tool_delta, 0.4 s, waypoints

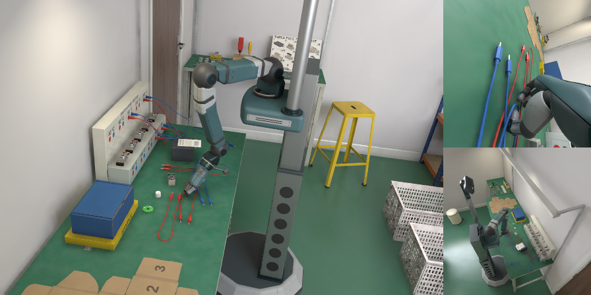R -60 1027 1484, -40 90 17, -40 -1 -92, 11, tips 17 28 106, 18 66 107, 6 43 74. Base. Camera 1824, 4 47 88, 100 -8 0

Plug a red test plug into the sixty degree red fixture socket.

R505512486500500500489t502512496i502489497m500500495 B500500501
